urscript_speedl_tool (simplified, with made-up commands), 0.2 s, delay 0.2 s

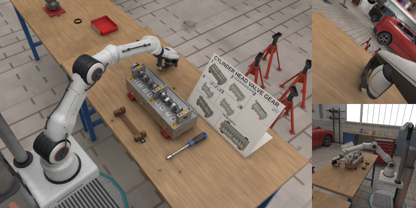R 51 1173 1284, 0 100 0, 74 0 68, 0, tips 24 53 155, 26 78 157, 9 62 94, -14 58 84, -30 58 76. Base. Camera 1178, 0 76 65, 100 0 0

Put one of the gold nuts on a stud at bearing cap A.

speedl(in_tool([-0.002, -0.015, -0.058, 0.00, 0.00, -0.04]), a=5)
rq_move(255)
set_thumb([0.000, 0.000, 0.000])
set_index([0.000, 0.000, 0.000])
set_middle([0.000, 0.000, 0.000])
set_ring([-0.001, 0.006, -0.004])
set_little([0.000, 0.000, 0.000])
set_base([0.000, 0.000, 0.00])
